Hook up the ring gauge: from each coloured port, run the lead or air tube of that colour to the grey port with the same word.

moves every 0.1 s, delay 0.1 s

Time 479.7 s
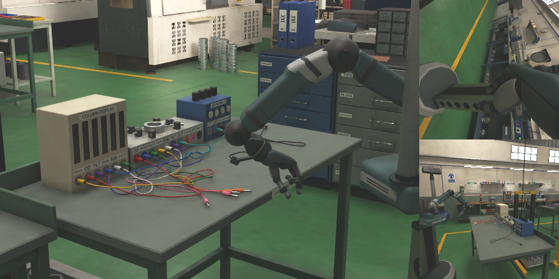C517 R561672693534584458586491551012t515528625i515565626m506544575e591573695

B480502465
B484501472
B488501480
B492501486
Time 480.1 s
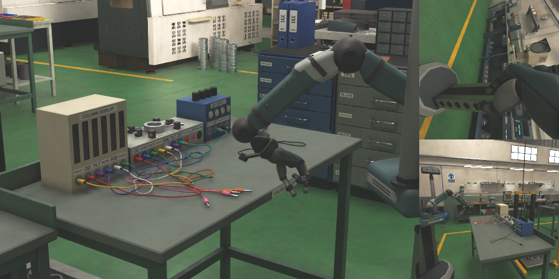C517 R565672695529584455591491541012t515528625i515565626m506544575e595573694

R500500499 B497501492
B503501498
B510501501
B518501502
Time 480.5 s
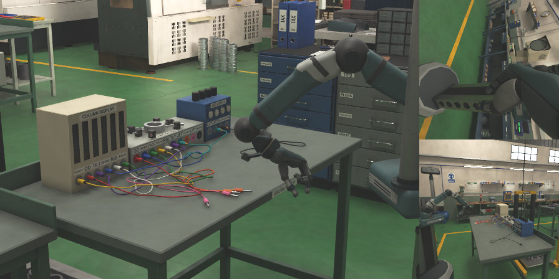C517 R566672695528585455591491540012t515528625i515565626m506544575e596573693

B526501502
B534501503
B541501505
B548501508
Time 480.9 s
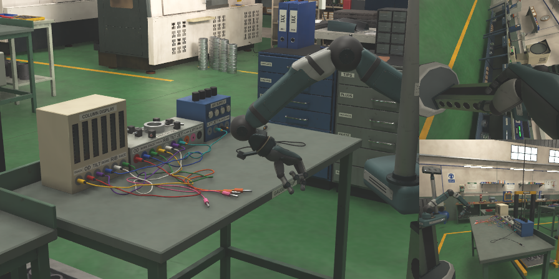C517 R563672702529585455590491543012t515528625i515565626m506544575e593573701

B553500510
B558500512
B562500516
B566500519
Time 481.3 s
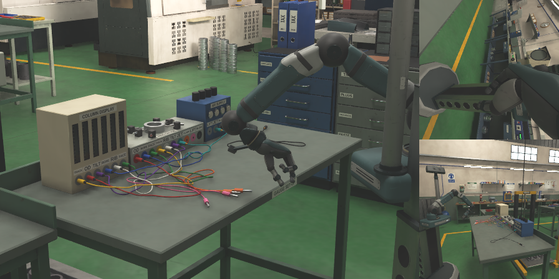C517 R557672720531585457588491547012t515528625i515565626m506544575e587573720

B569500520
B571501521
B572501523
R500499499 B572501522
